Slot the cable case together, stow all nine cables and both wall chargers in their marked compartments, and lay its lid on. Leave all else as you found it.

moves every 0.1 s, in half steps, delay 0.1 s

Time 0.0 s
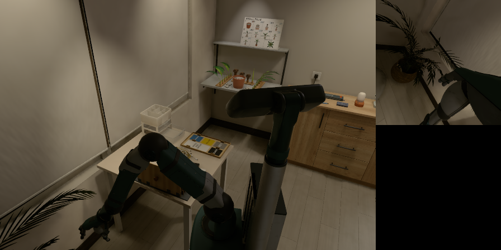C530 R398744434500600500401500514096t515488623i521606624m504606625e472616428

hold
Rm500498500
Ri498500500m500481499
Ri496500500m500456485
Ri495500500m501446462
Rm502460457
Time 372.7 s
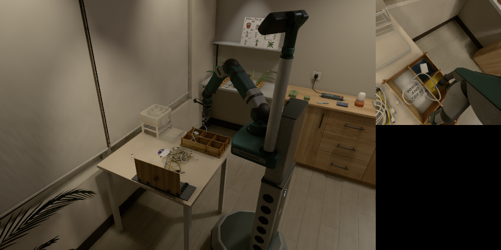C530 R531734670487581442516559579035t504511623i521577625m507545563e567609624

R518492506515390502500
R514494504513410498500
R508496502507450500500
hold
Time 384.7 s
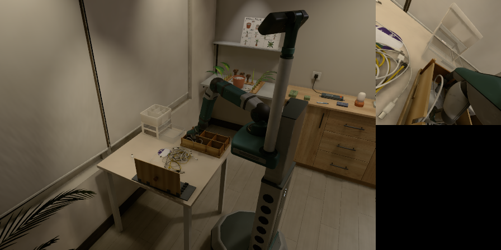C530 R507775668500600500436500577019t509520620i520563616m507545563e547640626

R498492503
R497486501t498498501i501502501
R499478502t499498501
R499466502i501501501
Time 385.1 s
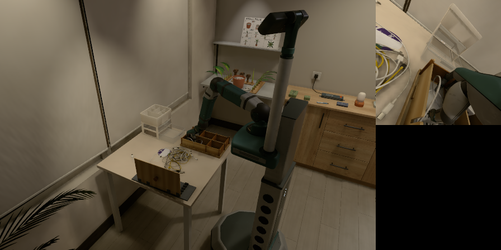C530 R507774668500600500436500577023t506516622i521565617m507545563e548639626

R499454502
R497442501t500498501i500500501
R500434500i499501501
R501426498t499498500i499501501
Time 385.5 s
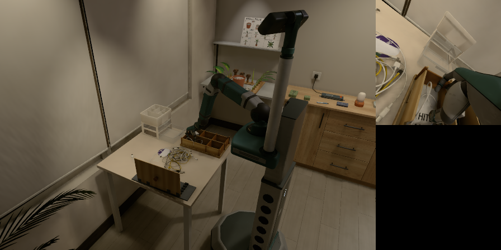C530 R507765669500600500436499577026t506514623i522565619m507545563e549631624

R500420500t499498500i499502501
R500414500
R504414500497500498500i500502501
R528424504487506490500
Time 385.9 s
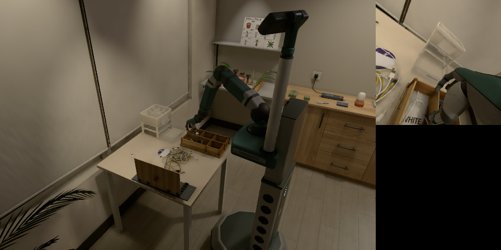C530 R507749669500600500436499577029t505512623i521567620m507545563e552617620

R557442510474510480500i500501501
R580462517463514472500i500501501
R596474519456518468500i500501501
R602482520454520468500i500502501
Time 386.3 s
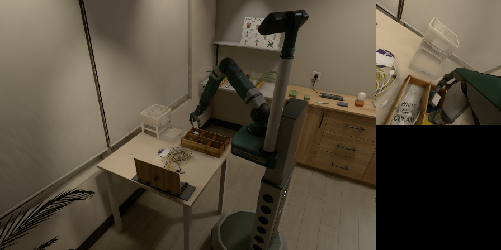C530 R520736670513597481443523579031t505511623i521569621m507545563e562606619

R600484519454520471500
R566490513469512482500i500502501
R528496507486506492500
hold
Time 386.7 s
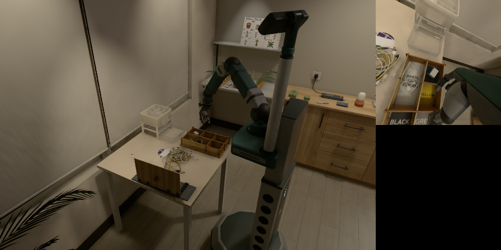C530 R536733672525586456458551575032t505511623i521571622m507545563e567607623

Ri500501501
Ri500501501
Ri500502501
R500502500i500502501
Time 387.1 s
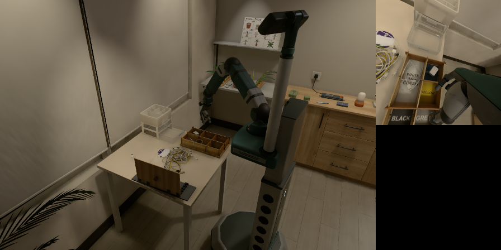C530 R536733672525586455459551575033t505511623i521573623m507545563e567607623

R500502500i500502501
Ri500502501
Ri500502501
Ri500502501
hold
R481506489500494500500t507500497i495504488m500499512
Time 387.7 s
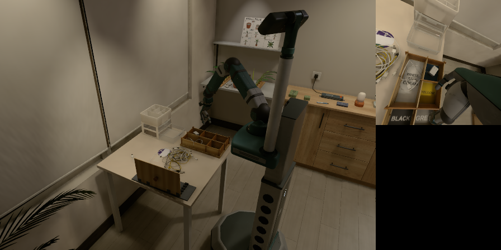C530 R536733672525586455459551575035t505511623i521577625m507545563e567608624

R446516469500486500500t510504490i495500482
R417524452500478500500t510504484i497499484
R407526446500476500500t505504487i500494493
R408526444500478500500t502508493i501491499
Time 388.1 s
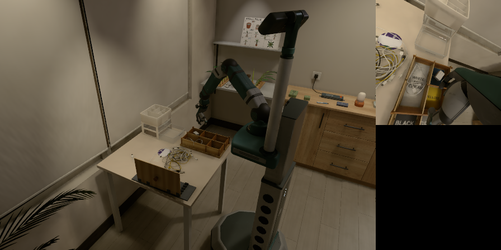C530 R527736667529586457452552571030t515515614i516576609m507544574e561610622

R409526445500478500500t501509497i501495500
R409528445500478500500t500505499i500496500
R408526444502478501500i500498500
R408526444502480501500
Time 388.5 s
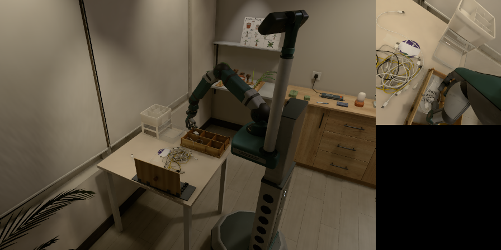C530 R509741656536585462441552562018t517524606i517569608m507544575e550616617

R409526445500480500500t501502500
R428520456500484500500t500500499i500498499m500500499
R463510476t501503499i501496499m500500497
Rt500501500i500499500m499500500
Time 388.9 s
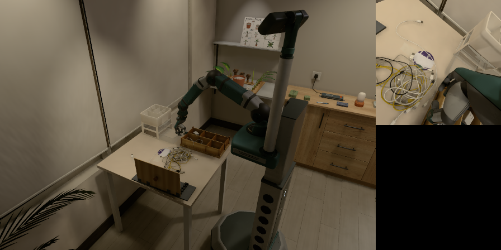C530 R491746645541585468433552553016t517525606i517567608m507544574e540623611

R502500501t500503500i500499500m500500499
Rt500501501i499502501m500500502
R485514503508490509500i500499500m500500501
R461538507523476525500t500501500i500501500
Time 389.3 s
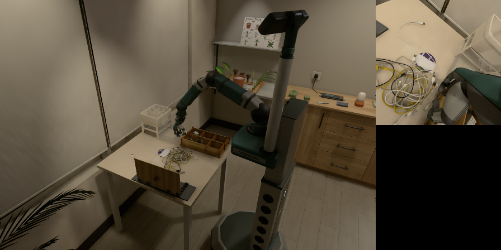C530 R490747644540586469432551553013t517527606i517566608m506544574e539624610

R446560510535464535500
R438568510542462539500
R438570510543464537500
R444570509541468533500
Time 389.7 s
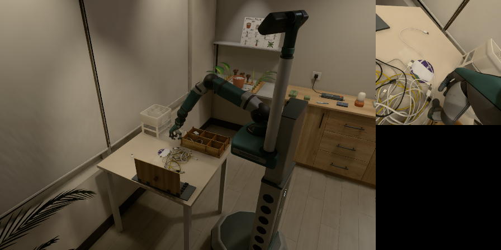C530 R480757647526596495414526544012t517528606i517566607m506544574e536629609

R457568507533476526500
R476564505520486517500
R490556501
R498548499
